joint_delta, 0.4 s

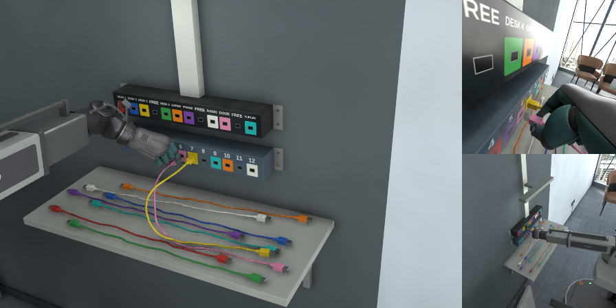R joints -11 82 146 -52 -69 121, 775 -8 149, 49 -9 -87, 4 -99 13, 0, tips 17 44 121, 15 68 122, 7 32 70, -8 29 63, -17 31 56. Torso joints 688. Base. Camera -254 -810 820, 76 45 -46, 49 -87 -5

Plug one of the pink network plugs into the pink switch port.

R499502502498499497500t501513494i502486497m500500500r499501499l501500501 B500500500
